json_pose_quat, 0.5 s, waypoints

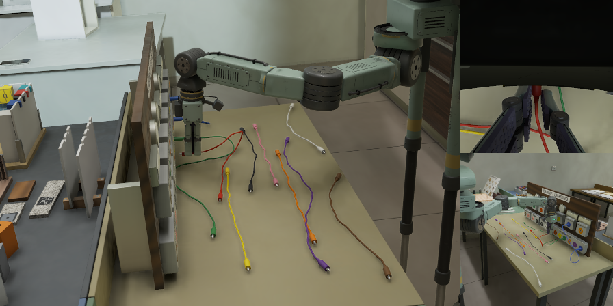R 818 33 64, 8 0 -100, -1 -100 0, 11. Base. Camera 837 1567 723, -7 -91 -41, -99 11 -7
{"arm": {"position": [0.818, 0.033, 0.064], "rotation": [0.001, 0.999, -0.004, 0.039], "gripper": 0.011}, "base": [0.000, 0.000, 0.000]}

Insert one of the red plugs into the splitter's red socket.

{"arm": {"position": [0.829, 0.032, 0.065], "gripper": 0.000}}
